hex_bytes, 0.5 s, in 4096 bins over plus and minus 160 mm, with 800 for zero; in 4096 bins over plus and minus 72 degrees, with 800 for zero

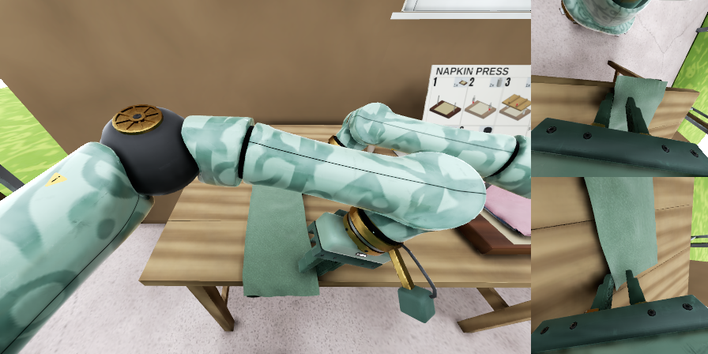R 90 333 340, -56 83 0, -83 -56 1, 23. L 85 332 133, -41 91 0, -91 -41 0, 24. Base. Head -3 41. Camera 357, 0 66 75, 100 0 0

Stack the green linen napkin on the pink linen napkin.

8057B76728F77F880FB6C7FE7B06A29368037E1B5C800800800800800
